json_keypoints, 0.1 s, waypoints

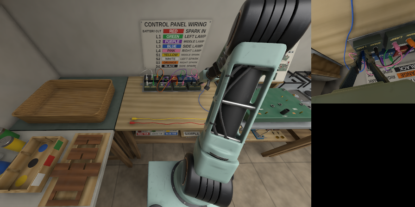R 631 -200 64, 58 -1 -81, 1 100 -1, 12. Base. Camera -3 135 565, 65 0 -76, -1 -100 0
{"arm": {"points": [560.5, -198.6, 161.3, 630.6, -215.7, 64.1, 630.9, -184.1, 63.9]}, "base": [0.0, 0.0, 0.000]}

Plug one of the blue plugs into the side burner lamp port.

{"arm": {"points": [560.6, -198.6, 161.4, 630.5, -220.9, 64.1, 630.9, -179.0, 63.9]}, "base": [-0.3, 0.3, 0.000]}
